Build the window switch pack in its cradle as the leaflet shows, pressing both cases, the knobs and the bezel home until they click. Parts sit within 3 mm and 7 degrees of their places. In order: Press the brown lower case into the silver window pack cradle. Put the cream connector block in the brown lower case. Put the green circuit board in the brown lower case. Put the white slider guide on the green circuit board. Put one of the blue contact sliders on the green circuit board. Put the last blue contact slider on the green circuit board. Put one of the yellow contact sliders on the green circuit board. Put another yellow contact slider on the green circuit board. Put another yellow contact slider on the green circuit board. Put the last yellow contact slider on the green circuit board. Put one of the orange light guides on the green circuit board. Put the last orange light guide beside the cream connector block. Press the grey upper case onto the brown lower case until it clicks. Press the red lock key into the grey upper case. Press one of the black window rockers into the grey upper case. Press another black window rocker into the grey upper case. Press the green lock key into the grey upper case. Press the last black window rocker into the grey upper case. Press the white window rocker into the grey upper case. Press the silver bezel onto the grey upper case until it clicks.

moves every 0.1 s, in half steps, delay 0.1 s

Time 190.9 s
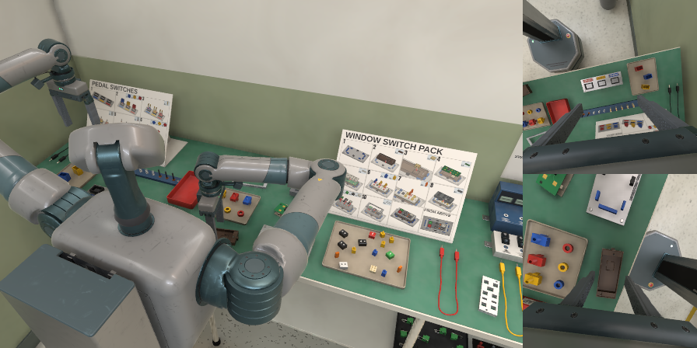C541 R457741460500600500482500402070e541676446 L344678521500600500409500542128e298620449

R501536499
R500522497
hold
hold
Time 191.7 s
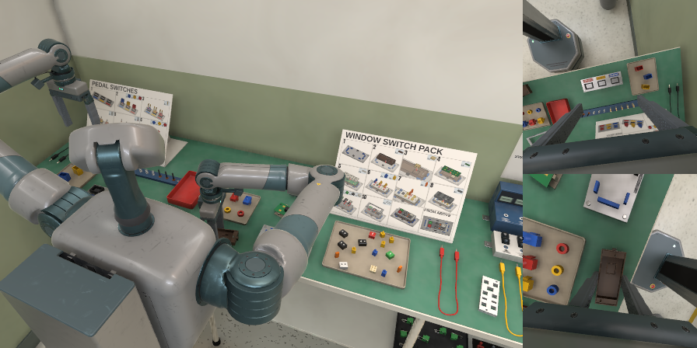C541 R457748460500600500482500402053e541681446 L344678521500600500409500542128e298620449

R501498499500500500500
R501484499
R501460499
R514442495
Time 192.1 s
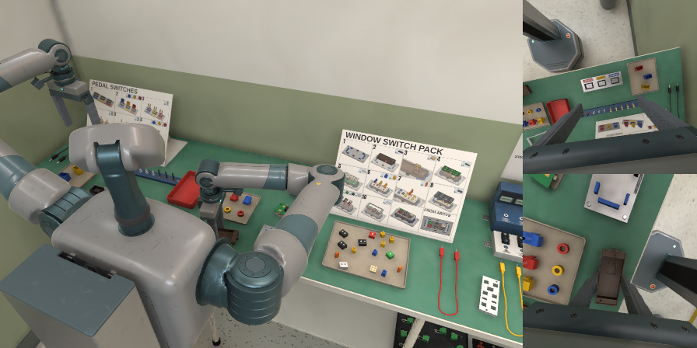C541 R458747461500600500482500402053e541681446 L344678521500600500409500542128e298620449

R539442492500502500500
R571454487500504500500
R601472484500508500500
R620484480500512500500
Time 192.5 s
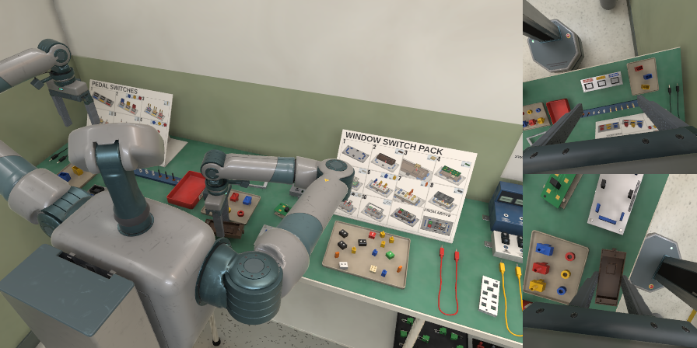C541 R465738459500600500480500402053e546675444 L344678521500600500409500542128e298620449

R630492480500514500500
R631496478499514499500
R634498478499514499500e601488406
R631500478499514499500e594490401
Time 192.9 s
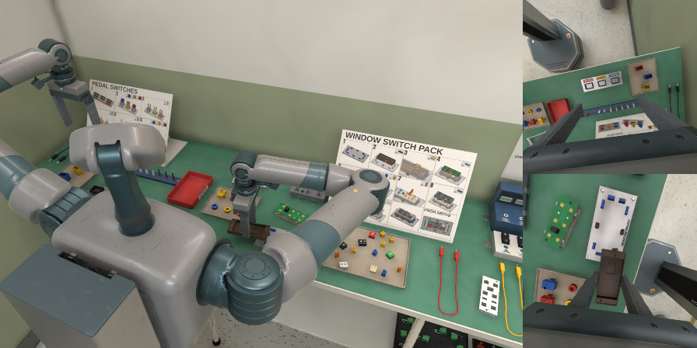C541 R484737457500600501473500404053e565673430 L344678521500600500409500542128e298620449

R631504478500512500500e590490394
R614510480500510500500
R586520484
R553520490499504499500
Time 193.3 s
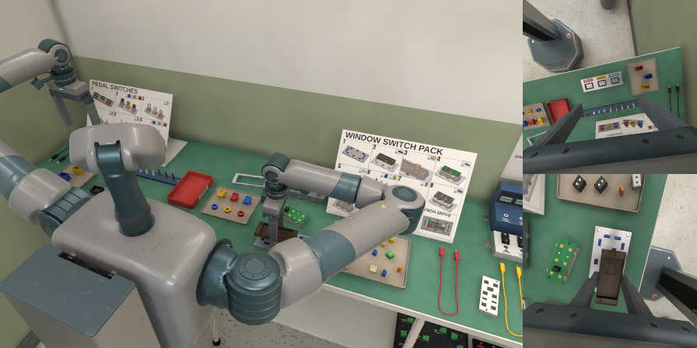C541 R507738453499600500466500406053e581672412 L344678520500600500409500542128e298620449

hold
R509504498
hold
hold
